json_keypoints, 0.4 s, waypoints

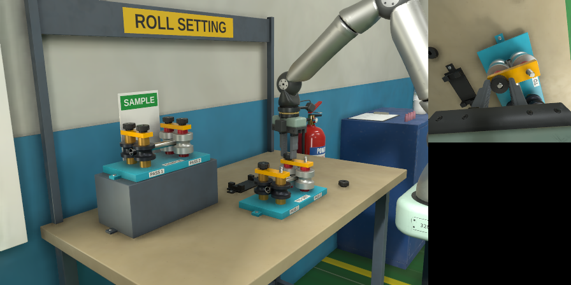R 97 -440 982, 0 0 -100, 27 96 1, 33. Base. Camera 1135 193 1272, -72 -66 -20, -67 74 -3
{"arm": {"points": [96.4, -440.0, 1101.6, 89.8, -464.9, 981.5, 104.1, -414.1, 981.8]}, "base": [0.0, 0.0, 0.000]}

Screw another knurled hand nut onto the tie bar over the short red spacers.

{"arm": {"points": [96.2, -440.2, 1102.7, 87.2, -472.2, 982.5, 106.1, -407.1, 982.9]}, "base": [-0.2, 0.0, 0.000]}
